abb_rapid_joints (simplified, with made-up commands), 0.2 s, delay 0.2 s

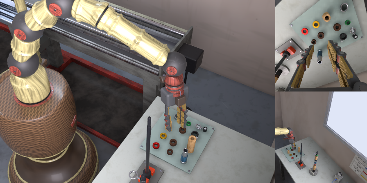R joints 9 21 18 78 -8 56 45, 700 -143 131, 11 -14 -98, 77 64 0, 43. Torso joints 38. Camera 707 -913 1166, -13 65 -75, 98 20 0
MoveAbsJ [9.4,21.3,17.7,77.7,-8.2,55.6,45.0], v10, fine, tool0;
g_MoveTo 42.6;
Set_torso [37.5];

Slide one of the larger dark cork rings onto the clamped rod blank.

MoveAbsJ [9.4,21.1,17.5,77.3,-8.1,56.4,44.8], v10, fine, tool0;
Set_torso [17.0];
